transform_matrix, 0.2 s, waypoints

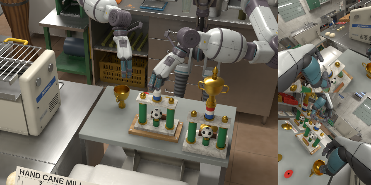R 578 -269 205, 0 -1 -100, 94 34 0, 38, tips 21 28 153, 34 87 155, 9 87 154. L 719 -80 246, -7 -20 -98, -94 33 0, 27, tips 24 -26 133, 25 -90 135, 9 -55 93. Base. Camera 2157 236 1273, -78 -22 -58, -27 96 0
right matrix: -0.341 0.940 0.002 0.578 0.940 0.341 -0.010 -0.269 -0.010 -0.001 -1.000 0.205; gripper: 0.038; thumb: 0.021 0.028 0.153; index: 0.034 0.087 0.155; middle: 0.009 0.087 0.154
left matrix: -0.324 -0.943 -0.072 0.719 -0.922 0.332 -0.199 -0.080 0.212 0.002 -0.977 0.246; gripper: 0.027; thumb: 0.024 -0.026 0.133; index: 0.025 -0.090 0.135; middle: 0.009 -0.055 0.093
base: 0.000 0.000 0.000

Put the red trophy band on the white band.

right matrix: -0.341 0.940 0.002 0.578 0.940 0.341 -0.010 -0.269 -0.010 -0.002 -1.000 0.204
left matrix: -0.308 -0.949 -0.068 0.707 -0.928 0.316 -0.200 -0.073 0.211 0.002 -0.977 0.280; thumb: 0.024 -0.025 0.133; index: 0.024 -0.091 0.135; middle: 0.009 -0.054 0.092
